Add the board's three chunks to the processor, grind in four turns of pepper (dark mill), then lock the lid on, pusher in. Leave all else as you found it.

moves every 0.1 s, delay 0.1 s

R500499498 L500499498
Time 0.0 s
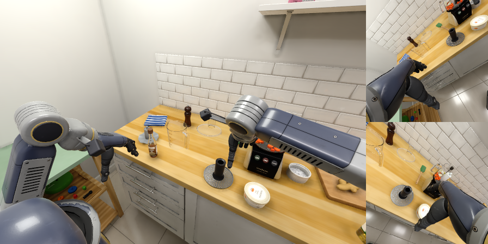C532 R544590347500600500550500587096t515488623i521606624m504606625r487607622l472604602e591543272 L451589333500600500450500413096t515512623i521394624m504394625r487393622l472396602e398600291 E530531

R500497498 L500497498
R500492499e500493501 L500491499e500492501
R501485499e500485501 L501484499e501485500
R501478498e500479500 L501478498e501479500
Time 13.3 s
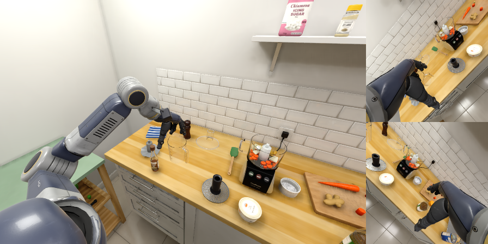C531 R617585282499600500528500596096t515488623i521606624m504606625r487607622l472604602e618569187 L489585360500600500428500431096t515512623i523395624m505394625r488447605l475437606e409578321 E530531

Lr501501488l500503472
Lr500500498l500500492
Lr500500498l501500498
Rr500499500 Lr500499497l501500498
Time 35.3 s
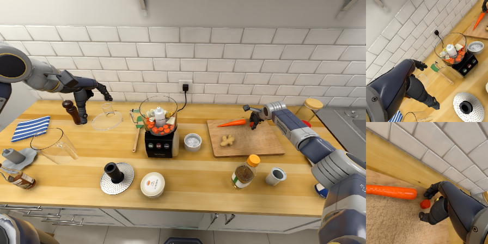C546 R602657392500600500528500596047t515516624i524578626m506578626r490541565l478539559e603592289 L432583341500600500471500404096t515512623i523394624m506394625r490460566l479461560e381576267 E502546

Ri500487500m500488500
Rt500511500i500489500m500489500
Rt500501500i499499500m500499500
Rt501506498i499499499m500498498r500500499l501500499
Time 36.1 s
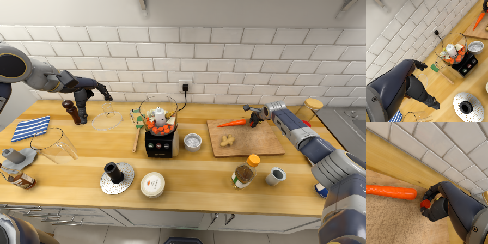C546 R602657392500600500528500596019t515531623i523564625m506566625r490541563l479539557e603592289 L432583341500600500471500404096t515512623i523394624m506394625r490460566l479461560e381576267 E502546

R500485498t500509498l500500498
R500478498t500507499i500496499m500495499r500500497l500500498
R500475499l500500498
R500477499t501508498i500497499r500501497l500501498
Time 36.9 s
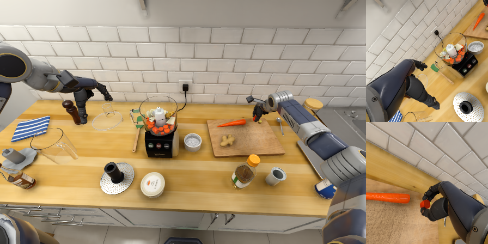C546 R602644392500600500528500596020t515530624i524563625m507565625r491541557l479540552e606588288 L432583341500600500471500404096t515512623i523394624m506394625r490460566l479461560e381576267 E502546

hold
R490494496500497500500r500501499l500501499
R478487493500492500500e505494498
R465479490500487500500
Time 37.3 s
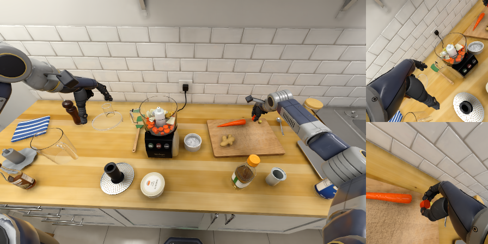C546 R599642391500600500525500597020t515530624i524563625m507565625r490542556l478542551e606588288 L432583341500600500471500404096t515512623i523394624m506394625r490460566l479461560e381576267 E502546

R456474488500484500500
R450471486500483500500t500509498m499494498
R447470485500481500500t501511497i499496499e500491504
R446470486500480501500t501512496i499495498m500493497e497489508
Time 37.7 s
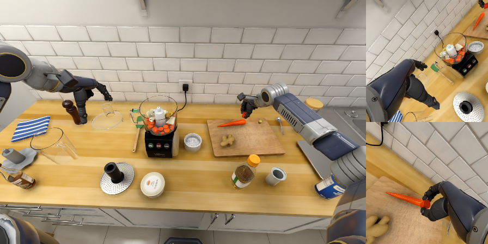C546 R577628389501600500501500600019t515530624i524563625m506565625r490543556l478542551e607582289 L430579343500600500471500404096t515512623i523394624m506394625r490460566l479461560e379572270 E502546

R446470486499481501500e494489510
R446470486499481500500t501513496i499494498m500492497e491488513
R447469486500481500500i499494499e489487515
R446469485500481501500e487486516
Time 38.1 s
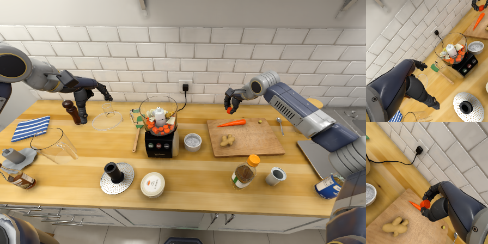C546 R556618380501600500472500596019t515530624i524562625m506565625r490543556l478542551e607580290 L432583341500600500471500404096t515512623i523394624m506394625r490460566l479461560e381576267 E502546

R446470485500481501500
R447470486500481500500
R447470486500481500500
R446472485500480501500e474485520
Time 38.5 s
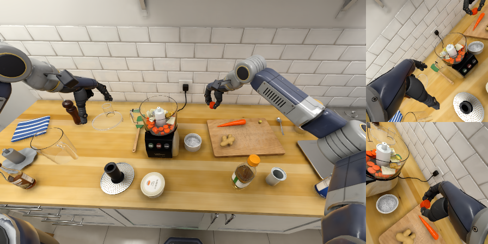C546 R532605375501600500446500584019t515530624i524562625m506565625r490543556l478542551e601574297 L432583341500600500471500404096t515512623i523394624m506394625r490460566l479461560e381576267 E502546

R445474485500480501500e470485520
R444479484500481500500e467487519
R442484484500481500500
R441490484500481500500
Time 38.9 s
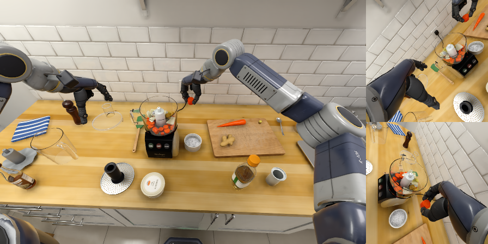C546 R507595368501600500423500564019t515530624i524562625m506565625r490543556l478542551e588568306 L432583341500600500471500404096t515512623i523394624m506394625r490460566l479461560e381576267 E502546

R441495484500481501500
R444498484500482501500e457497511
R449501485500483501500e459495508
R462509489500488500500e467502504
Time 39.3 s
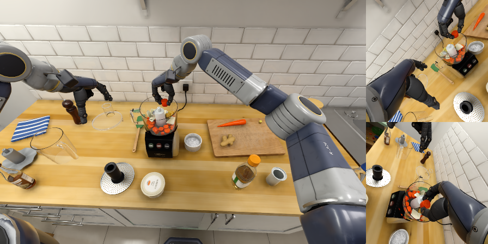C546 R480590364500600500408500540019t515530624i524562625m506565625r490543556l478542551e568563314 L430580343500600500471500404096t515512623i523394624m506394625r490460566l479461560e380572270 E502546

R477520493500493500500e480511501
R491527496500497501500e493515500
R499529498
R502527499501500501500
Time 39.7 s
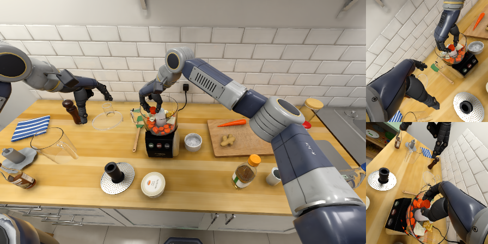C546 R471599362500600499405501531019t515530624i524562625m506565625r490543556l478542551e559565315 L430579343500600500471500404096t515512623i523394624m506394625r490460566l479461560e380572270 E502546

R502523498t500510498i499496499m500494498
R501513498t500503499i500498499m500498499
Rt500499500i500501500m500501500
Rt500498500i500502500m500502500
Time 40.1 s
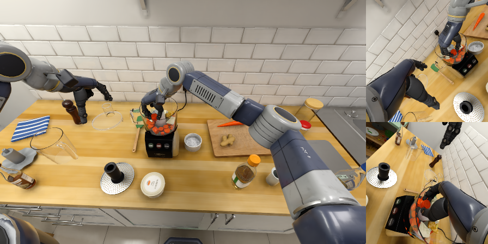C546 R470607362500600500405500531020t515529624i524562625m506565625r490543556l478542551e560571314 L430579343500600500471500404096t515512623i523394624m506394625r490460566l479461560e380572270 E502546

Rt500497500i500504500m500503500
Rt500496500i500505500m500504500
Ri500506500r500500503l500498504
Rr500499504l500499503
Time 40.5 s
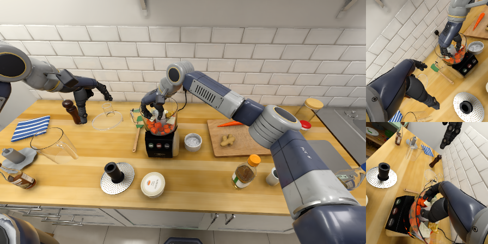C546 R471607362500600500405500531028t514525624i524568625m506569625r490543556l478542551e560571314 L430579343500600500471500404096t515512623i523394624m506394625r490460566l479461560e380572270 E502546

Rt501499500m500501500r500498507l501498506
Rr500499504l501500503
Rt500499500r500501503l500500503
Rr500500502l500500502
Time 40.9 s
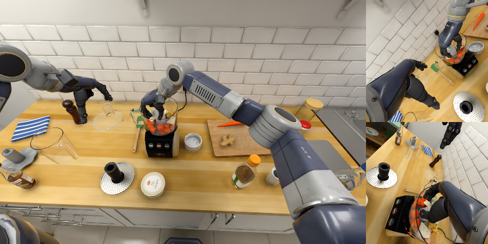C546 R470607362500600500405500531032t515524624i524571625m506570625r490541563l479540557e560571314 L430579343500600500471500404096t515512623i523394624m506394625r490460566l479461560e380572270 E502546

Rr500500502
hold
Rr500499501l501500501
Rr500499501
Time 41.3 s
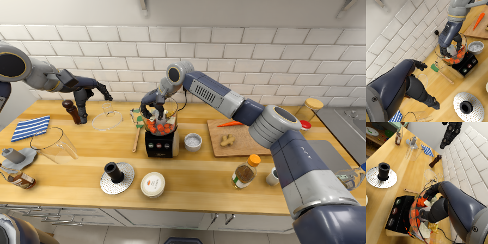C546 R471607362500600500405500531032t515523624i524571625m506571625r490541565l478540558e560571314 L430579343500600500471500404096t515512623i523394624m506394625r490460566l479461560e380572270 E502546

Rr500499501l500499501
hold
hold
hold
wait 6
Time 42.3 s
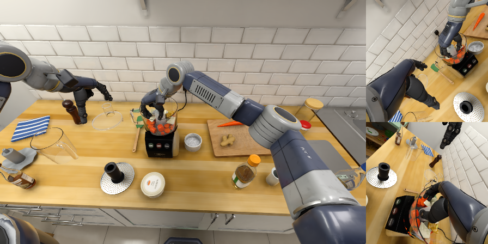C546 R471607362500600500405500531032t515523624i524571625m506571625r490540566l478539560e560571314 L430579343500600500471500404096t515512623i523394624m506394625r490460566l479461560e380572270 E502546

hold
hold
hold
hold
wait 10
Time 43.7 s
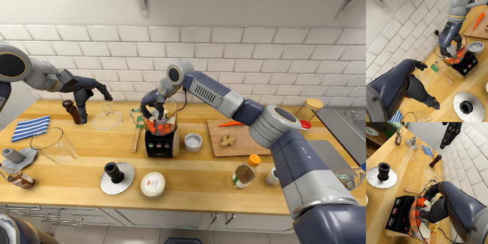C546 R471607362500600500405500531032t515523624i524571625m506571625r490540566l478539560e560571314 L430579343500600500471500404096t515512623i523394624m506394625r490460566l479461560e380572270 E502546

hold
hold
hold
hold
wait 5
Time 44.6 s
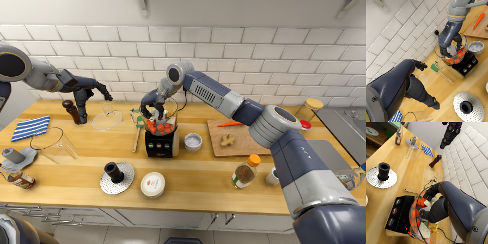C546 R471607362500600500405500531032t515523624i524571625m506571625r490540566l478539560e560571314 L430579343500600500471500404096t515512623i523394624m506394625r490460566l479461560e380572270 E502546

hold
hold
hold
hold
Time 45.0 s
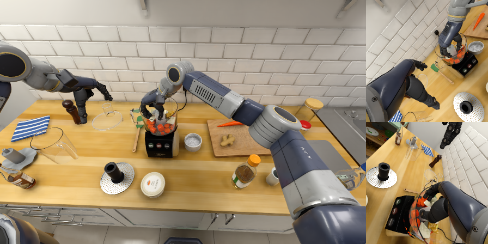C546 R471607362500600500405500531032t515523624i524571625m506571625r490540566l478539560e560571314 L430579343500600500471500404096t515512623i523394624m506394625r490460566l479461560e380572270 E502546

hold
hold
hold
hold
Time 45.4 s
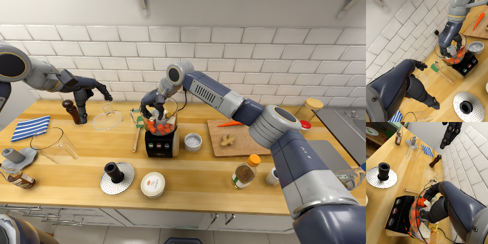C546 R471607362500600500405500531032t515523624i524571625m506571625r490540566l478539560e560571314 L430579343500600500471500404096t515512623i523394624m506394625r490460566l479461560e380572270 E502546

hold
hold
hold
hold
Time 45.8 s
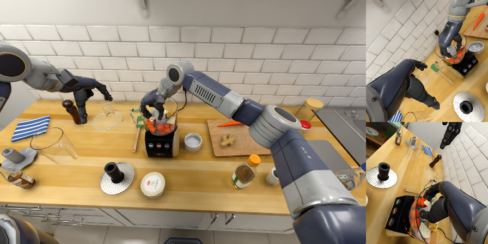C546 R471607362500600500405500531032t515523624i524571625m506571625r490540566l478539560e560571314 L430579343500600500471500404096t515512623i523394624m506394625r490460566l479461560e380572270 E502546

hold
hold
hold
R501488498
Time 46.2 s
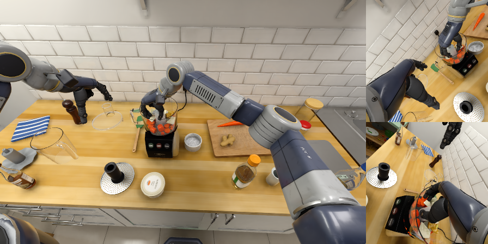C546 R471607362500600500405500531032t515523624i524571625m506571625r490540566l478539560e560571314 L430579343500600500471500404096t515512623i523394624m506394625r490460566l479461560e380572270 E502546

R502474499t500496500i500504500m500504500
R504462499500501500500
R510458501500503500500e502474502
R529470506500509500500
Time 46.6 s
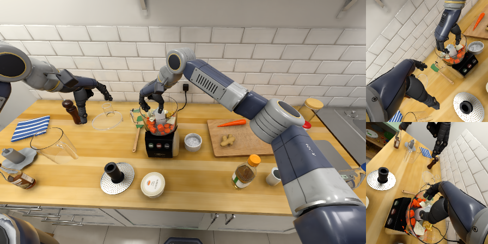C546 R471595362500600500405500532039t515520624i524574625m506574625r490540566l478539560e559567315 L430579343500600500471500404096t515512623i523394624m506394625r490460566l479461560e380572270 E502546

R550485512500515500500
R561495514500518500500
R563499515500519500500e542500489
R561503515499520500500
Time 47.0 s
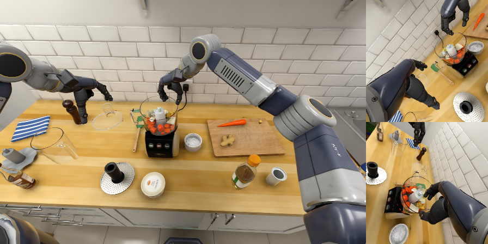C546 R493589368500600500415500552040t515519624i524575625m506574625r490540566l478539560e573563313 L430580343500600500471500404096t515512623i523394624m506394625r490460566l479461560e380572270 E502546

R560505515500520500500
R559510514500519500500
R559514514500519500500e530507483
R559519514500520499500e527506483
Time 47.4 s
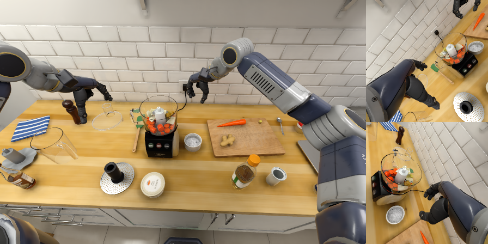C546 R518593375499600500434499575040t515519624i524575625m506574625r490540566l478539560e590565306 L430579343500600500471500404096t515512623i523394624m506394625r490460566l479461560e379572270 E502546

R558522514500520499500e523507484
R557524514500519500500e520510484
R556523514500519500500
R556524513500519500500
